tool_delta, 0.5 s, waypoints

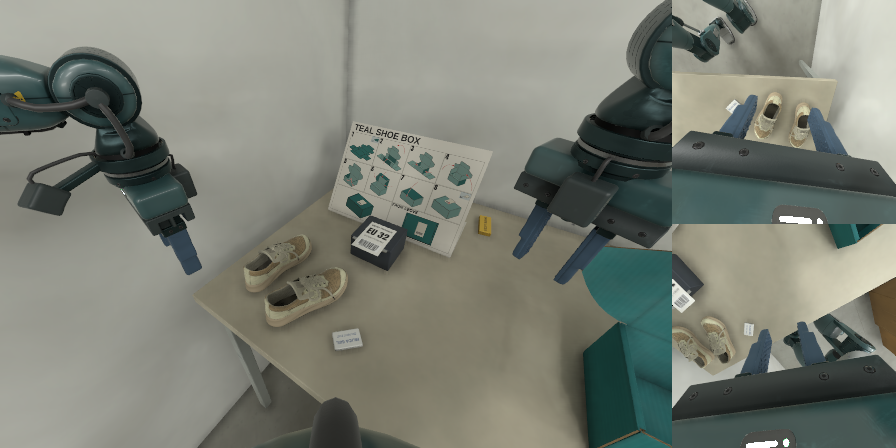R 237 226 217, -1 100 1, 58 1 -81, 36. L -220 270 277, 0 100 0, -71 0 71, 68. Base. Head 0 39. Camera 562, 0 63 78, 100 0 0

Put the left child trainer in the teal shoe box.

R500500500 L355586612501499489530 B500500500
